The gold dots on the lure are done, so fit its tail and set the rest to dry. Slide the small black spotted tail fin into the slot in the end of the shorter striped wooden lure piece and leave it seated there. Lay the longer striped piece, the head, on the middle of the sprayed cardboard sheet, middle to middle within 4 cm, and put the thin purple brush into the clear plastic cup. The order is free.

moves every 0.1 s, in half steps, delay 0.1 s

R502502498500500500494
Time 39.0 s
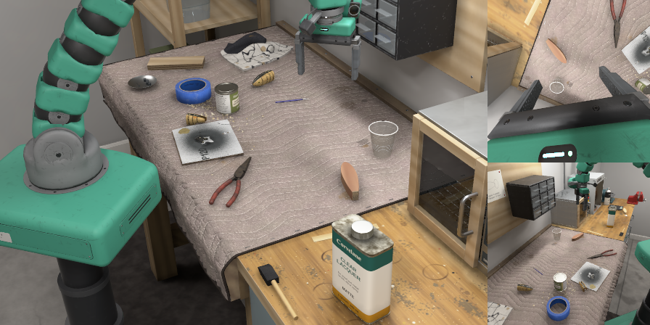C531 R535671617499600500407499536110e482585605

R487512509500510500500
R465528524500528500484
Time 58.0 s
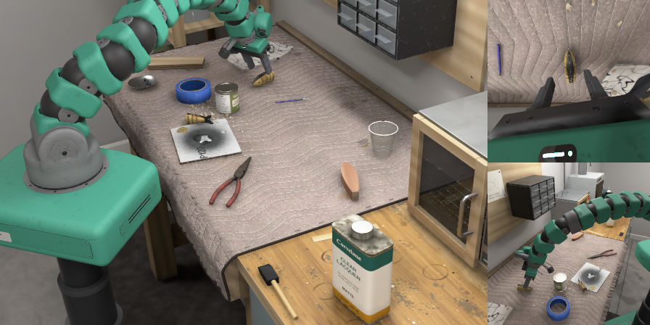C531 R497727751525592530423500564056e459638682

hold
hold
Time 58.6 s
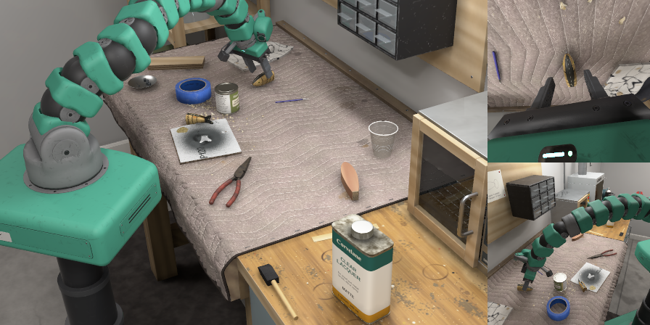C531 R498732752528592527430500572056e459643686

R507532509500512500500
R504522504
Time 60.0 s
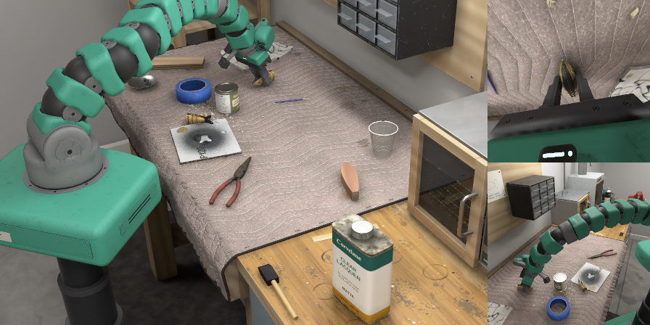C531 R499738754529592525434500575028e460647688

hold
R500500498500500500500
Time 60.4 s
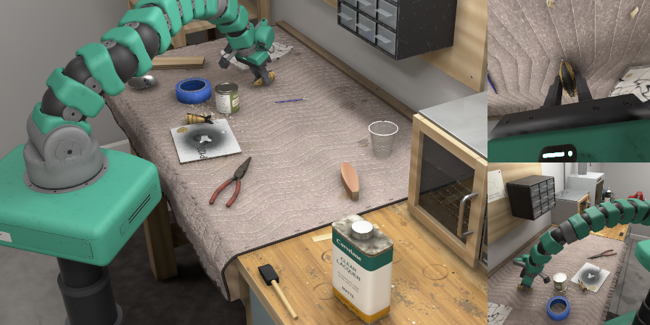C531 R499738754530592526434500575025e460647688

hold
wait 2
R502498500
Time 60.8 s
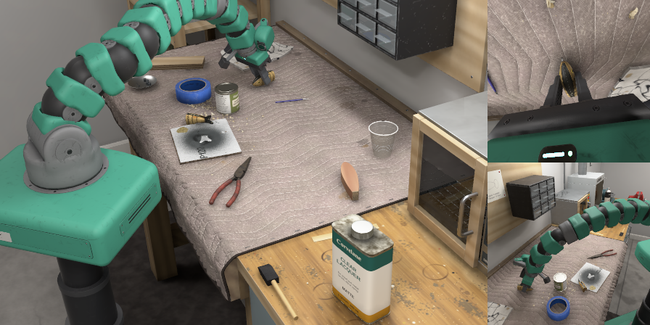C531 R499738754530592526434500575025e460647688

hold
hold
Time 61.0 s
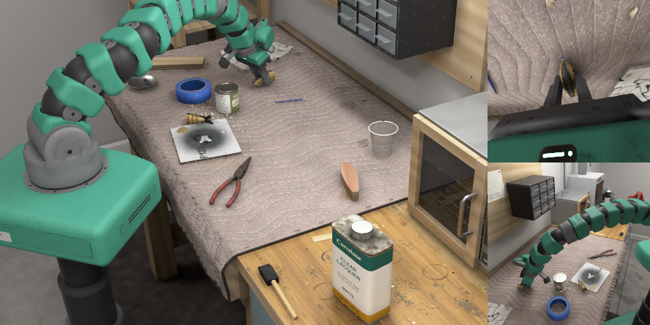C531 R499737754530592526434500575025e460647688

hold
R502474498500498500500
R500446496498496500500
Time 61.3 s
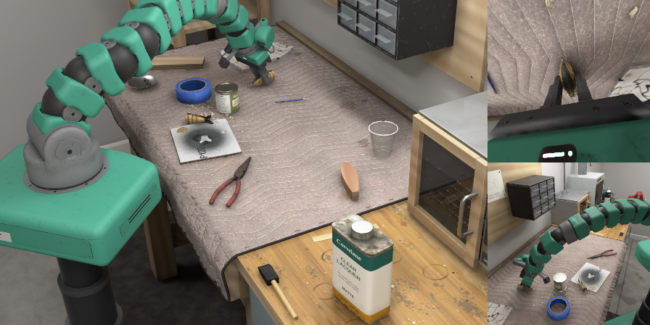C531 R499737754529592526434500575025e459646688

R499414492496488502500e488444485
R493398487496478504500e491434473
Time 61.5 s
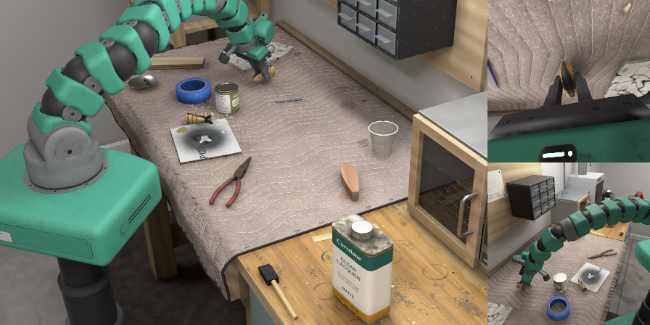C531 R499729754529592526432501574025e459640686

R483404468495470506500
R472426445493468505500
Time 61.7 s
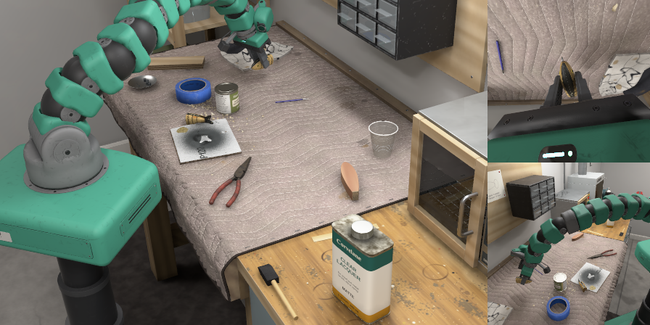C531 R498718752526592528426501567025e458632681

R470458437496472504500
R468486438496478504500
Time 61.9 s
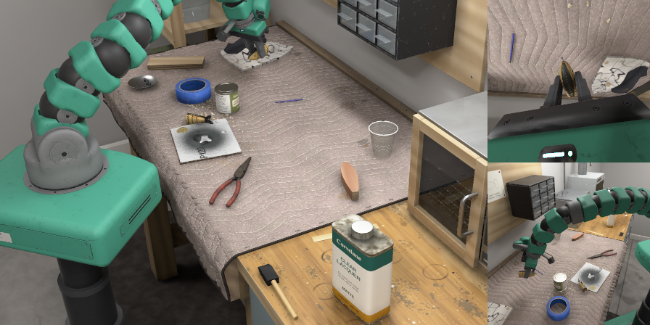C531 R495711746522593529418501558025e454625676

R470504437496482504500
R470506439496484504500e437474489
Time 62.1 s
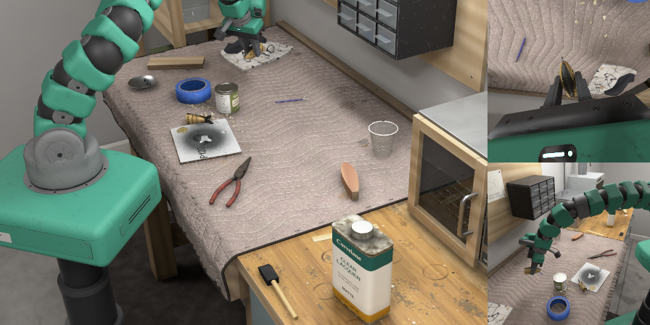C531 R491710739519593530414501552025e449623672

R472502437496484502500e431466505
R472500439496484502500e429468503
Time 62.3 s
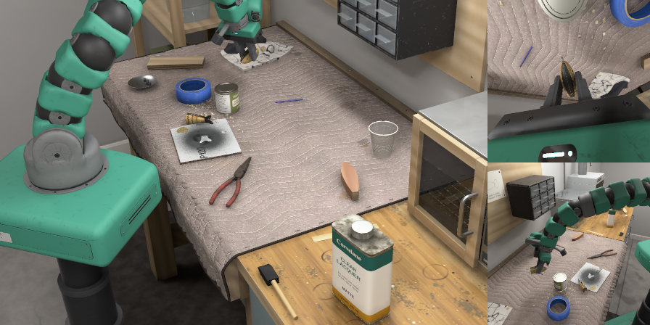C531 R488710733516594531411500546025e443619671

R470502439496484502500e436476501
R467500434496482500500
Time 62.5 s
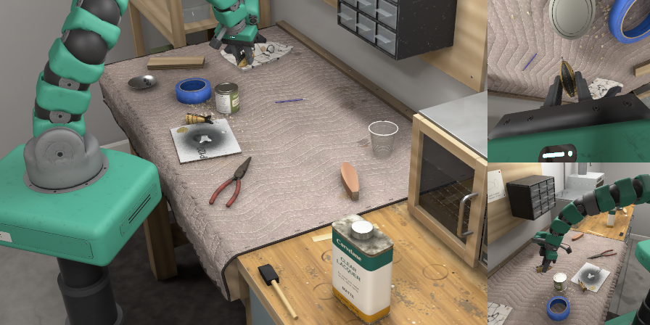C531 R485710727514594532409500541025e438616671

R462502426496480500500
R458500417496478502500
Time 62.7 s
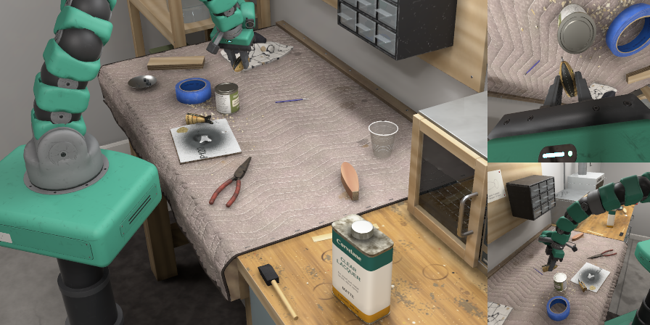C531 R483710722512594533407500536025e435615670

R454502407496474502500e446476480
R449504396496470502500
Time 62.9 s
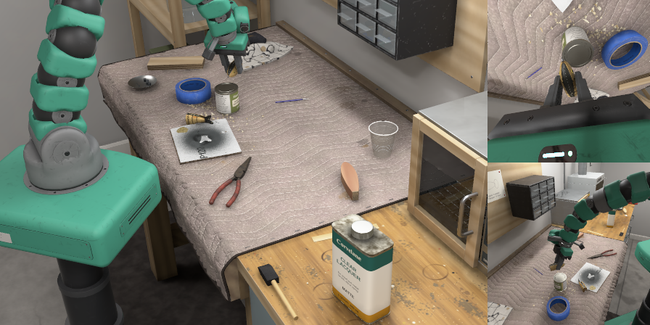C531 R477710711509593534403500526025e429610667

R447500392496470502500
R449504392496470504500e463482466
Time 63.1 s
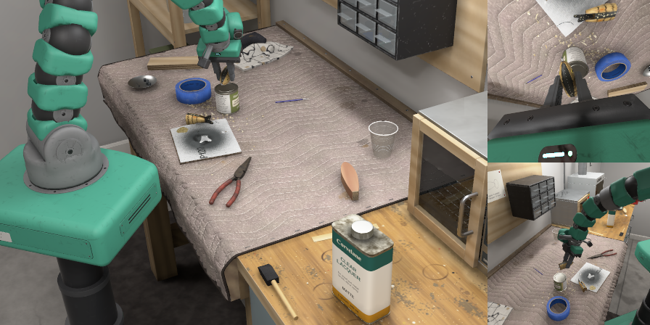C531 R471710699506593536401500515025e426607662

R447510394498468504500e469490467
R450520398500466502500e481500470
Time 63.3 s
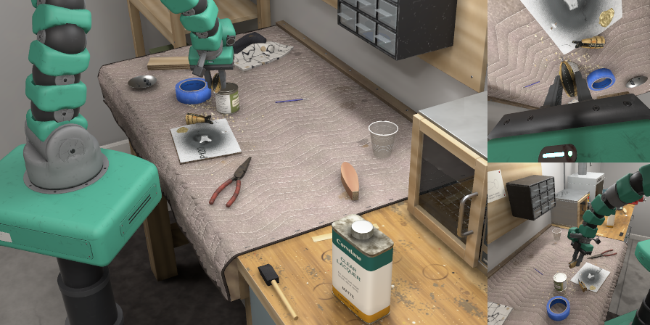C531 R465710688502593536400501504025e424605658

R462556424500466502500e509528491
R477592451500466504500e541558512
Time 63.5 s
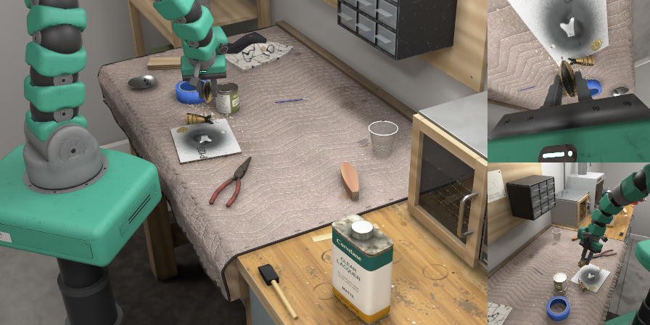C531 R460713678498593537400501492025e426607656

R491598475502470504500e546568521
R496578485504480500500
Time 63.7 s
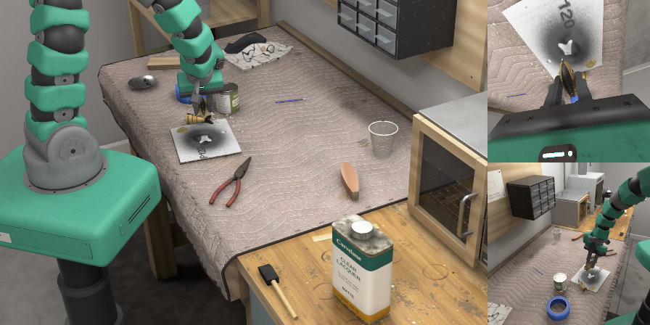C531 R458724674492593537402500479025e433616658

R497542492502490500500
R500514496500496500500
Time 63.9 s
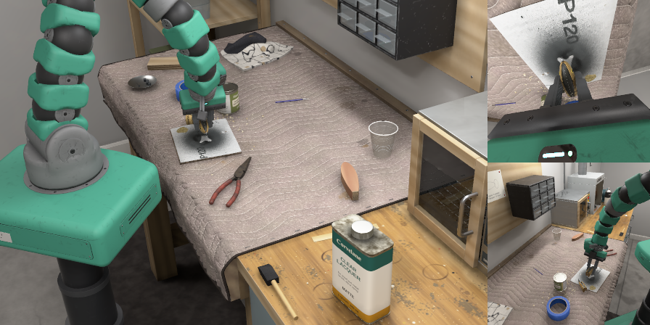C531 R457731673490592538404500473025e436620659

hold
hold
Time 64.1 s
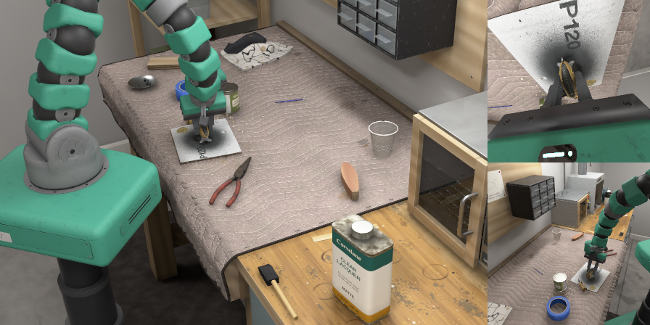C531 R457732673489592538404500472025e436620659

R502508498
R502516498
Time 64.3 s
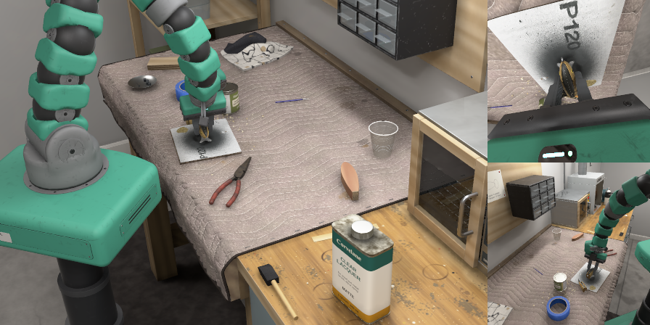C531 R457732673489592538404500472025e436621659

R502518500
R502516500500500500519
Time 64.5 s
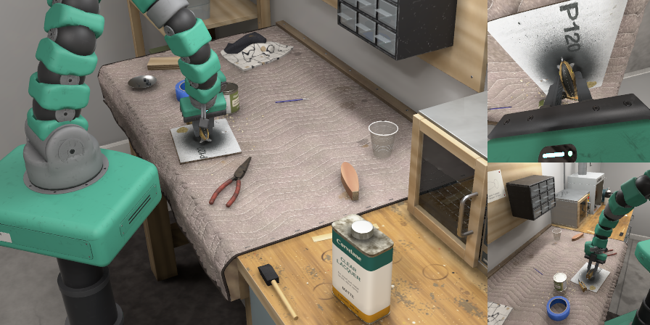C531 R457734673489592537404500472025e437622660

hold
R504502498
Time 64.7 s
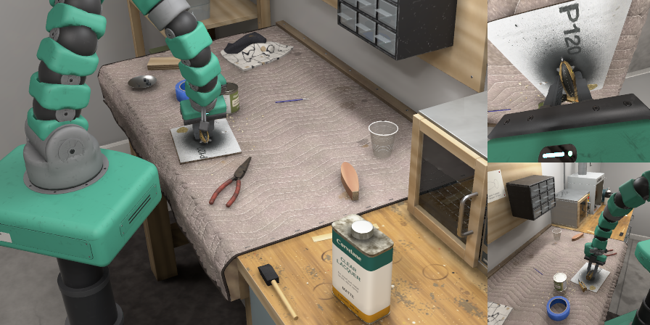C531 R457736673489592537404500472025e438623660

hold
hold
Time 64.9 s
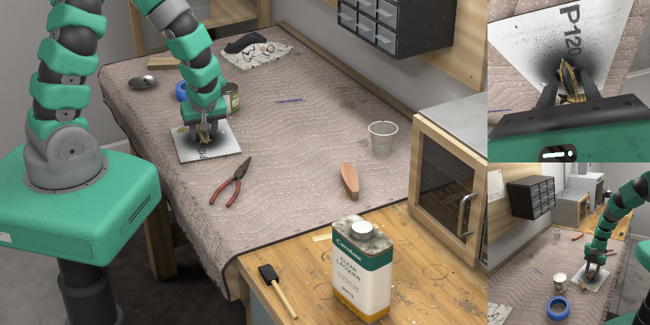C531 R457736673489592537404500472044e438624660

hold
R504472498
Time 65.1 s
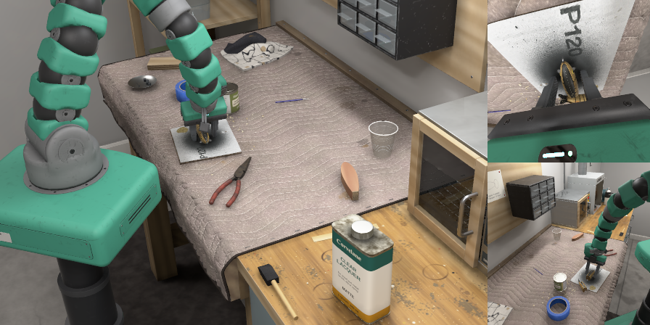C531 R457736673489592537404500472044e438623660

R508446499498506502500
R528444517494526503500
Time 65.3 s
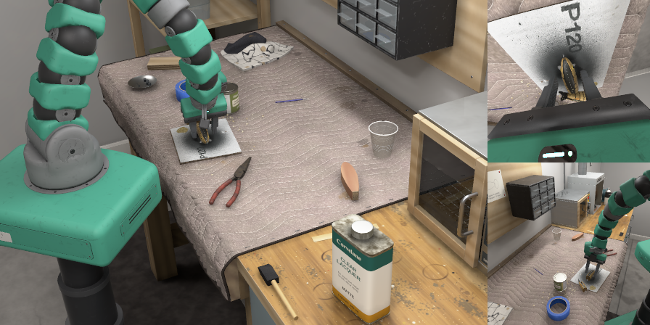C531 R458730673490592537403500474044e436618658

R550456541487546507494e496442500
R567468555485554504500e503458512
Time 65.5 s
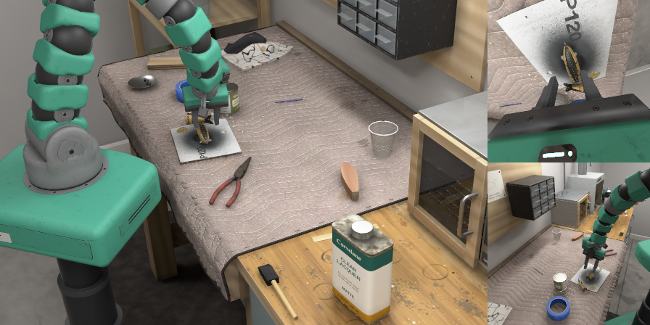C531 R463725677493594534401496490044e437613658

R570482558488556503500e493486527
R572494560490558501500e484510539
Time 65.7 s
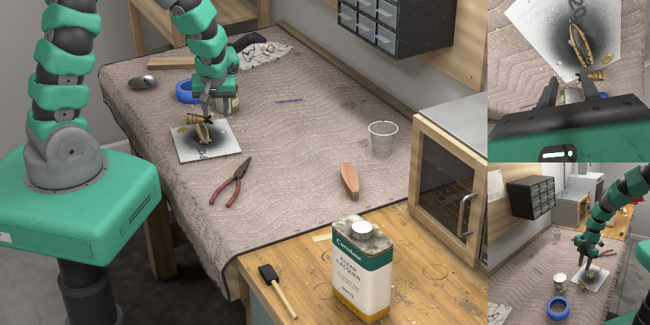C531 R470723683498596529401494511038e438612660

R568498557492556499496
R565500555494554497500
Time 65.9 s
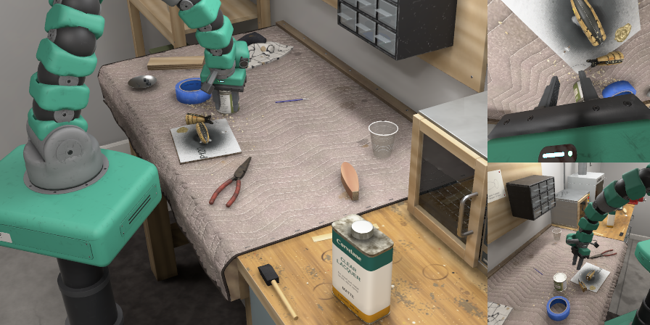C531 R477723689503597524405495532034e438614664

R563500555496554498500
R561498555498552496495
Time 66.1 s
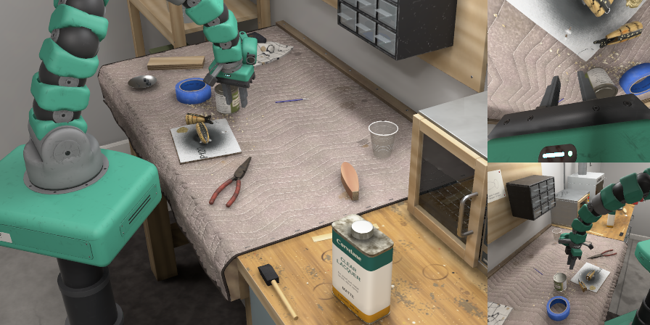C531 R484723695508598520414496550034e439617667

R559498552500550496500e516510520
R555500550502548496500
